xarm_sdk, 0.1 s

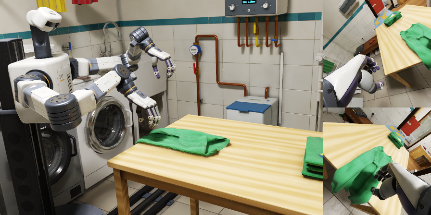R 518 -192 876, 0 0 -100, 97 -24 0, 27, tips 15 25 124, 21 68 125, 4 68 125, -13 68 122, -27 70 109. L 562 125 1003, 8 -3 -100, -94 33 -9, 38, tips 15 -20 124, 21 -73 125, 4 -74 125, -12 -74 122, -27 -76 109. Base. Camera 704 -1453 1314, -10 95 -28, 99 8 -7
right.set_servo_cartesian([517.9, -192.2, 875.8, -180.0, 0.0, 75.9])
right.set_gripper_position(242)
right.move_thumb(15.3, 25.4, 124.0)
right.move_index(21.0, 67.6, 125.4)
right.move_middle(4.1, 67.9, 125.4)
right.move_ring(-12.6, 68.5, 122.0)
right.move_little(-27.4, 69.9, 109.3)
left.set_servo_cartesian([561.8, 125.1, 1003.0, -174.9, -0.2, -109.1])
left.set_gripper_position(337)
left.move_thumb(15.0, -20.3, 124.2)
left.move_index(21.3, -73.2, 125.2)
left.move_middle(4.4, -73.5, 124.9)
left.move_ring(-12.2, -73.6, 121.7)
left.move_little(-27.2, -76.2, 109.0)
base.move(0.0, 0.0, 0.0)

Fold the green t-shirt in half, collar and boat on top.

right.set_servo_cartesian([522.3, -191.4, 901.5, -179.9, 0.1, 82.6])
right.set_gripper_position(247)
right.move_thumb(15.5, 25.0, 124.0)
right.move_index(21.0, 67.8, 125.4)
right.move_middle(4.1, 68.0, 125.3)
right.move_little(-27.3, 70.5, 109.1)
left.set_servo_cartesian([561.7, 124.9, 1002.9, -174.9, -0.2, -109.2])
left.set_gripper_position(336)
left.move_thumb(14.9, -20.4, 124.2)
left.move_middle(4.2, -73.4, 125.5)
left.move_little(-27.8, -75.6, 109.2)
